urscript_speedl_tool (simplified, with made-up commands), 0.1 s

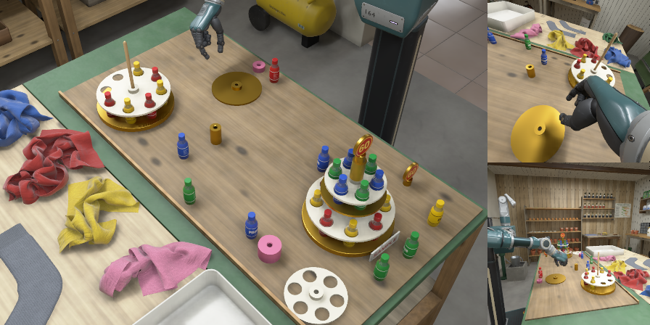R -92 1052 1404, 24 91 -32, -80 0 -60, 19, tips 15 23 124, 15 71 126, 6 43 74, -10 40 66, -22 39 59. Base. Camera 1193, 0 74 67, 100 0 0

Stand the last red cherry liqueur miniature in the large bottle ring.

speedl(in_tool([0.000, 0.005, 0.003, 0.00, 0.00, 0.00]), a=5)
rq_move(205)
set_thumb([0.000, 0.000, 0.000])
set_index([0.000, 0.000, 0.000])
set_middle([0.000, 0.000, 0.000])
set_ring([0.000, 0.000, 0.000])
set_little([0.000, 0.000, 0.000])
set_base([0.039, 0.255, 0.00])
